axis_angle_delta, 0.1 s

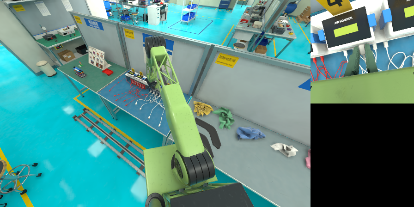R 978 -8 147, 38 -36 -85, -69 -73 0, 16. Base. Head -10 52. Camera 14 182 1088, 61 -11 -79, -17 -99 0

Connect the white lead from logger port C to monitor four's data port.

position: 0.0 0.0 0.0; gripper: 2.6
base: 0.0 0.0 0.0
